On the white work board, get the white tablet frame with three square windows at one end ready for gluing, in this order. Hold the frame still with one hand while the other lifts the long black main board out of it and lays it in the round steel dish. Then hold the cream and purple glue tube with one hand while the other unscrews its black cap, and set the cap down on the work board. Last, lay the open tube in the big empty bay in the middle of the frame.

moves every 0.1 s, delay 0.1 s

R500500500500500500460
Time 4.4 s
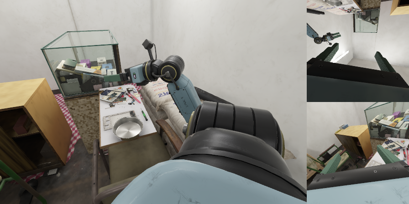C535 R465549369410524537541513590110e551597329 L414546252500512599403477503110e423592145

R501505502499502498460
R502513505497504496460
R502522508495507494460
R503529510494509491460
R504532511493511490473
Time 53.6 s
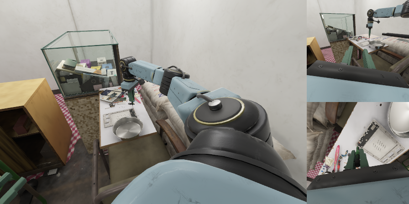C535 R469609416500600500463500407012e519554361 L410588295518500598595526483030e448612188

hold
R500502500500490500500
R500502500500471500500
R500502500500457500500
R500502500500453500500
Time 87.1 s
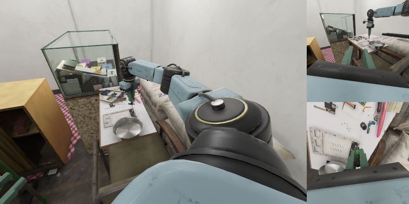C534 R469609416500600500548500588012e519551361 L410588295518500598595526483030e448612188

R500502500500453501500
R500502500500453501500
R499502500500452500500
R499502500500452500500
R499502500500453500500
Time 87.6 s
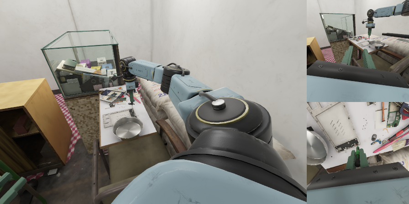C535 R469609416500600500462500592012e520551361 L410588295518500598595526483030e448612188

R500503500500453500500
R500503500500453500500
R500503500500453500500
R500503500500453500500
R500503500500453500500
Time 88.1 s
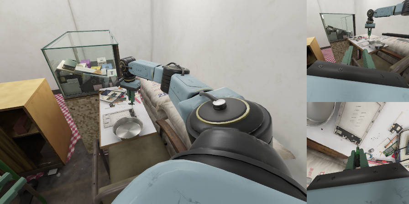C534 R469609416500600500404500529012e520550361 L410588295518500598595526483030e448612188

R500503500500452500500
R500503500500453500500
R500503500500453500500
R500503499500460500500
R500503499500478500500
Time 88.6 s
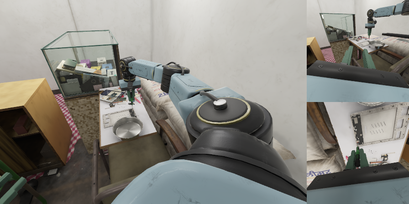C534 R469609416499600500415500448012e520550361 L410588295518500598595526483030e448612188

hold
hold
R500496500
R500493500
R500494500
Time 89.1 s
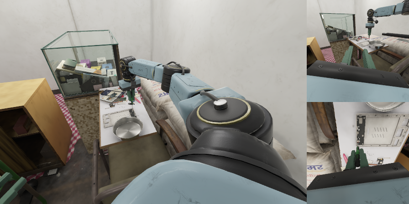C535 R469608416500600500418500443012e520549361 L410588295518500598595526483030e448612188

R500498500500504500500
R500500500499523500500
R500500500499543500500
R500500500500551499500
R500500500500553499500
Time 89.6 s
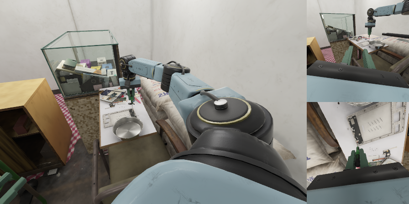C535 R469607416500600500400500493012e520549361 L410588295518500598595526483030e448612188

R500500500500553500500
R500500500500553500500
R500500500500554500500
R500500500500554500500
R500500500500553500500
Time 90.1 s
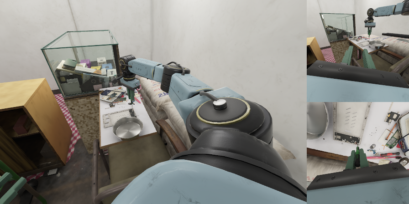C535 R469607416500600500441500581012e520550361 L410588295518500598595526483030e448612188

R500500500500554500500
R500500500500554500500
R500500500500554500500
R500500500500554500500
R500500500499554500500
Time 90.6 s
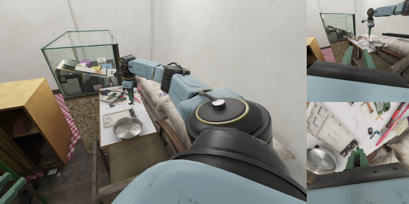C535 R469607416500600501538499592012e520551361 L410588295518500598595526483030e448612188

R500500500499554500500
R500500500500553500500
R500500500500553500500
R500500500500554500500
R500500500500554499500
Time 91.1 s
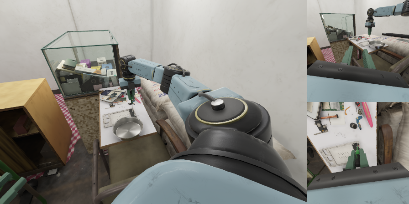C535 R469608416500600500599500516012e520552361 L410588295518500598595526483030e448612188

R500499500500553500500
R500499500500554500500
R501500500499554500500
R500501500499553500500
R500500500499553500500
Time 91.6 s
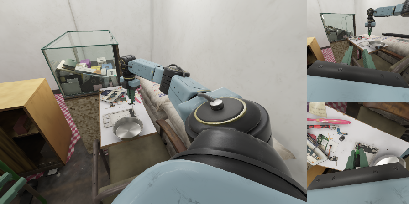C535 R469607416500600500566500425012e519552361 L410588295518500598595526483030e448612188

R500500499500554500500
R500500499500554499500
R500500500499554500500
R499500500499550500500
R500500500500531500500
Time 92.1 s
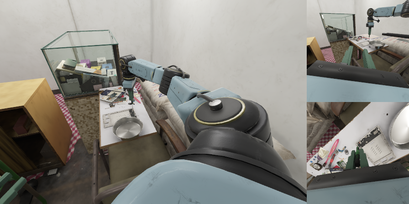C535 R469607415500600499472499404012e519553361 L410588295518500598595526483030e448612188

R500500500500511500500
hold
R500500500500500500500
R500500500
hold
R501500500
R509500501
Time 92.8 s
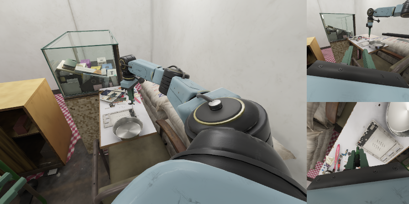C535 R469607416500600500463500407012e519553361 L410588295518500598595526483030e448612188

R517500501
R517501501
R512502501
R506504500
R502505500
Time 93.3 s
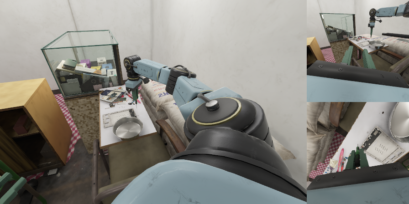C535 R476608416500600500463500407012e526553361 L410588295518500598595526483030e448612188

R501503500
hold
hold
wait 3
R500501500
hold
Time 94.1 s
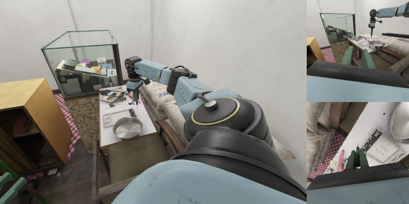C535 R476609416500600500463500407012e526553361 L410588295518500598595526483030e448612188

hold
hold
hold
R500501500
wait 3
R500501500
hold
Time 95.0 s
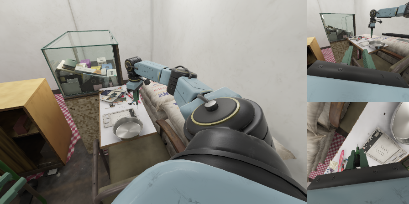C535 R476610416500600500463500407012e526554361 L410588295518500598595526483030e448612188

hold
hold
R500501500
hold
R500500500
hold
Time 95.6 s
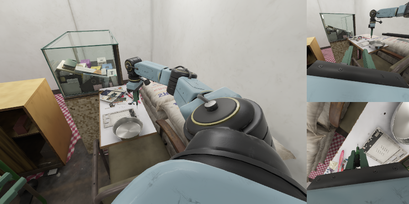C535 R476610416500600500463500407012e526554361 L410588295518500598595526483030e448612188

hold
hold
hold
hold
hold
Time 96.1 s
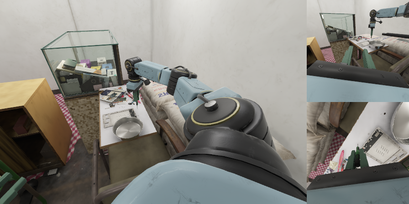C535 R476610416500600500463500407012e526554361 L410588295518500598595526483030e448612188

hold
R500499500
R500498500
R500497500
R500497500
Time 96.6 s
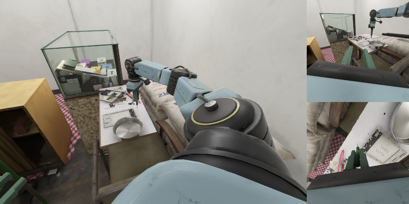C535 R476610416500600500463500407012e526553361 L410588295518500598595526483030e448612188

R500497500
hold
R500499500
hold
hold
R500501500
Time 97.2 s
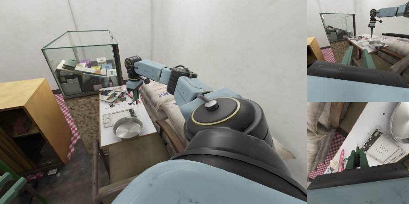C535 R476609416500600500463500407012e526553361 L410588295518500598595526483030e448612188

R500503500
R500503500
R500502500
R500502500
hold
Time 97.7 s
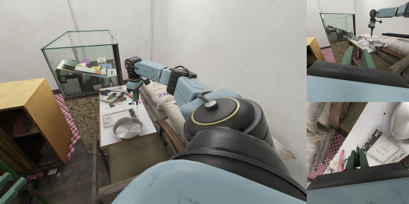C535 R476610416500600500463500407012e526554361 L410588295518500598595526483030e448612188

hold
hold
R500501500
hold
hold
hold
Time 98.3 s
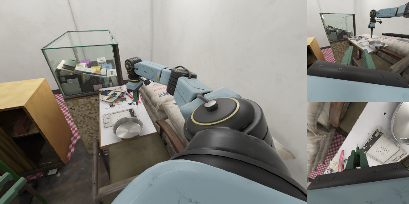C535 R476610416500600500463500407012e526554361 L410588295518500598595526483030e448612188

hold
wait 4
R500501500
hold
hold
R500502500
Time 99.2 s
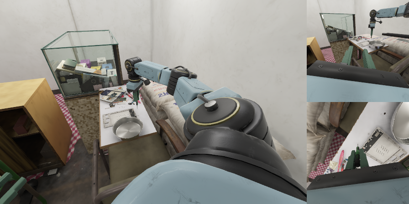C534 R476610416500600500463500407012e526554361 L410588295518500598595526483030e448612188

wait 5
R500501500
R500500500
R500499500
R500498500
R500497500
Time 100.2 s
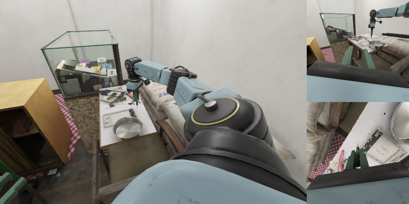C535 R476610416500600500463500407012e526554361 L410588295518500598595526483030e448612188

R500496500
hold
hold
hold
R500501500
R500502500
